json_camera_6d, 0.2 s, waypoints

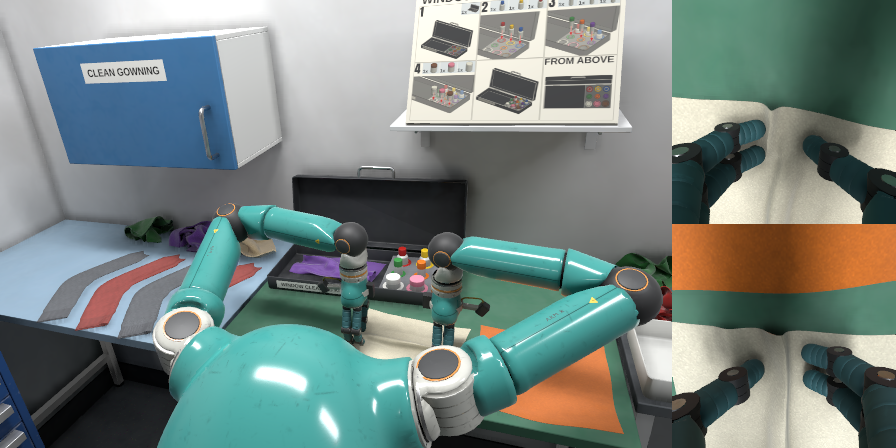R 230 262 1021, 8 90 43, -34 43 -84, 29, tips 0 -24 145, 12 22 146, -12 23 147. L 52 244 1097, 10 91 41, 33 -42 85, 29, tips 0 24 145, 12 -22 146, -12 -22 147. Base. Camera 698, -8 -91 -42
{"right": {"position": [0.230, 0.262, 1.021], "rotation": [0.938, 0.073, -0.338, -0.335, 0.432, -0.837], "gripper": 0.029, "thumb": [0.000, -0.024, 0.145], "index": [0.012, 0.022, 0.146], "middle": [-0.012, 0.023, 0.147]}, "left": {"position": [0.052, 0.244, 1.097], "rotation": [-0.939, -0.056, 0.338, 0.330, -0.420, 0.845], "gripper": 0.029, "thumb": [0.000, 0.024, 0.145], "index": [0.012, -0.022, 0.146], "middle": [-0.012, -0.022, 0.147]}, "base": [0.000, 0.000, 0.000]}

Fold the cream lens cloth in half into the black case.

{"right": {"position": [0.230, 0.266, 1.020], "rotation": [0.939, 0.073, -0.337, -0.334, 0.431, -0.838], "gripper": 0.024, "thumb": [0.000, -0.022, 0.145], "index": [0.012, 0.020, 0.146], "middle": [-0.012, 0.019, 0.147]}, "left": {"position": [0.053, 0.246, 1.098], "rotation": [-0.939, -0.055, 0.340, 0.330, -0.421, 0.845], "gripper": 0.019, "thumb": [0.000, 0.016, 0.143], "index": [0.012, -0.017, 0.145], "middle": [-0.012, -0.016, 0.145]}, "base": [0.000, 0.000, 0.000]}
